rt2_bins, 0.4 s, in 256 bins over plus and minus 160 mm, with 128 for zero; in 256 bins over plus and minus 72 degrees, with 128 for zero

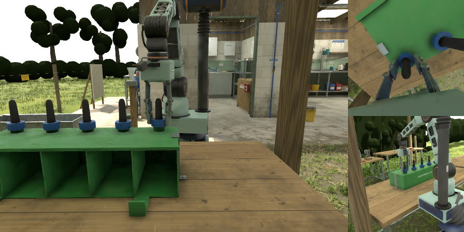R 476 12 184, 0 0 -100, -9 -100 0, 49. Base. Camera 1193 180 350, -96 -16 -21, -16 99 -1

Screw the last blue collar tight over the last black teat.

0 128 128 126 128 128 73 181 128 128 128
